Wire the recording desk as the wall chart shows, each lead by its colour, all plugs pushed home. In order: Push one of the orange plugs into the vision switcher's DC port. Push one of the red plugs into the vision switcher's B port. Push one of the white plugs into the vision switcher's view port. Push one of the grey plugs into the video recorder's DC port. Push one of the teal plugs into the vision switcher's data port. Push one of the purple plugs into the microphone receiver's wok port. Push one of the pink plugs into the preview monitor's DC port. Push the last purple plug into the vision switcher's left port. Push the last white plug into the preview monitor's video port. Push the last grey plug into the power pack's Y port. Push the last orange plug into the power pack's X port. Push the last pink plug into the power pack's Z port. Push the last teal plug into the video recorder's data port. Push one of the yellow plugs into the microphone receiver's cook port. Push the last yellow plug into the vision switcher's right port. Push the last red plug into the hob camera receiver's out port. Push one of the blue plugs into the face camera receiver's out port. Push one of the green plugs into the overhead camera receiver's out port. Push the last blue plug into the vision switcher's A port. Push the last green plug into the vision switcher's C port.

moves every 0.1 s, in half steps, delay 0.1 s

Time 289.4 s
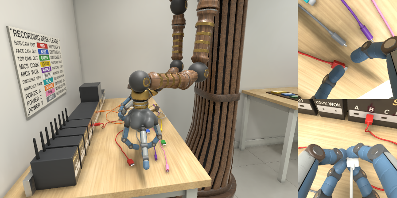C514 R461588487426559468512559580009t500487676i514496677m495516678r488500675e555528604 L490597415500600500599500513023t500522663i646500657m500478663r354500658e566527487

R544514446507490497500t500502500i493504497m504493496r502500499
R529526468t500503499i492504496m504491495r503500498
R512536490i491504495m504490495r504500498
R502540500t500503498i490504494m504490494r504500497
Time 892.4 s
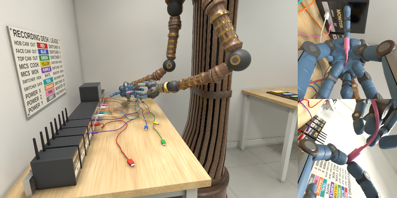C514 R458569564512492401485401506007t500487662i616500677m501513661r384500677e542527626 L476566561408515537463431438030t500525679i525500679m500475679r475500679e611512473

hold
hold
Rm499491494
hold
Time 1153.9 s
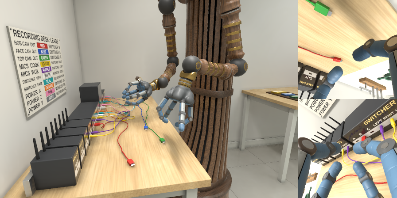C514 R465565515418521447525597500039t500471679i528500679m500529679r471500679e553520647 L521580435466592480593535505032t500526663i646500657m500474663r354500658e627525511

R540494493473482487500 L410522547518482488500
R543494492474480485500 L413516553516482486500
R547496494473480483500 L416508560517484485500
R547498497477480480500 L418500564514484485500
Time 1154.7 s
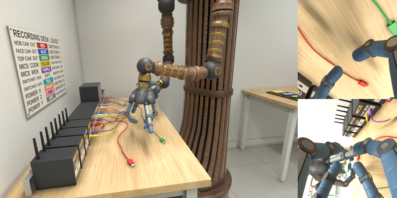C514 R485564511442515420553581476039t500471679i528500679m500529679r471500679e544515662 L485585459490599496593511535031t500525663i646500657m500475663r354500658e587527504

R538506503489484481500 L450480558506490487500
R528506504494488487500 L468484541504494491500
R516502501497492493500 L487492520502496497500
hold
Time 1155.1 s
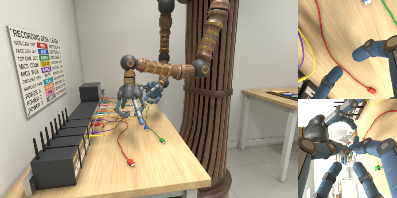C514 R493566512454516413568570477039t500471679i528500679m500529679r471500679e536512668 L474582472500600499590500543031t500525663i646500657m500475663r354500658e573524504

R506500499500500500500 L503498499
hold
hold
hold
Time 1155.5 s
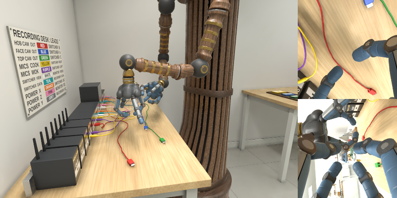C514 R494566512455516412569569477039t500471679i528500679m500529679r471500679e535512668 L473582473500600500590500544031t500525663i646500657m500475663r354500658e572524504

hold
L504498498
hold
hold
hold
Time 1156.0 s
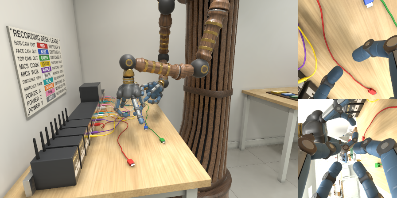C514 R494566512455516412569569477039t500471679i528500679m500529679r471500679e535512668 L473582473500600500590500544031t500525663i646500657m500475663r354500658e572524504

B501502501
R503500499 B505509503
B510520504
L503502492 B515530506
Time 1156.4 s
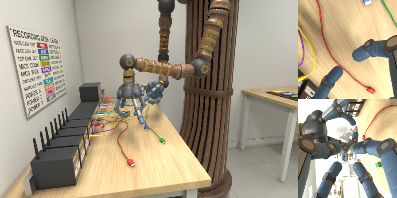C514 R495566509456515412569569477039t500471679i528500679m500529679r471500679e534512666 L474581470500600499590500544031t500525663i646500657m500475663r354500658e573524502

B520539508
B524547509
B527553510
B528556512
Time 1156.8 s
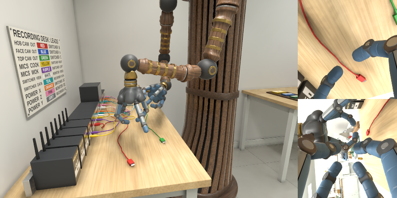C514 R499566486458516411569569479039t500471679i528500679m500529679r471500679e535512646 L479582446500600500589500546031t500525663i646500657m500475663r354500658e576524484

B529557512
R503498502 B529557512
B528556511
B526552511
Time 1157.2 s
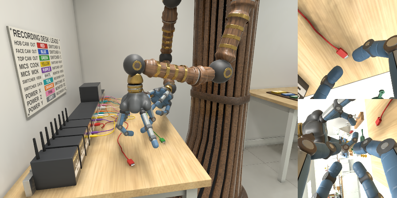C514 R506566451461516409570569482039t500471679i528500679m500529679r471500679e535512610 L488582411500600500587500550031t500525663i646500657m500475663r354500658e584524449

B524546509
B520539508
B515530506
B510520504
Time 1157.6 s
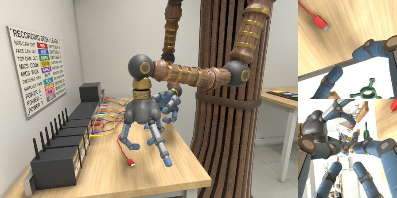C514 R511566431463516408570569484039t500471679i528500679m500529679r471500679e536512593 L493582390500600500586500552031t500525663i646500657m500475663r354500658e588524433

B505509502
hold
hold
hold
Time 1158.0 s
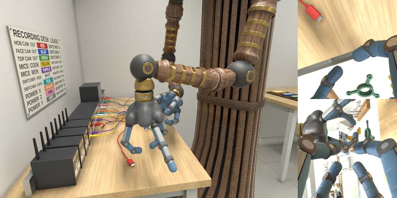C514 R512566427464516408571569484039t500471679i528500679m500529679r471500679e536512587 L495582386500600500585500552031t500525663i646500657m500475663r354500658e590524427

hold
hold
hold
hold
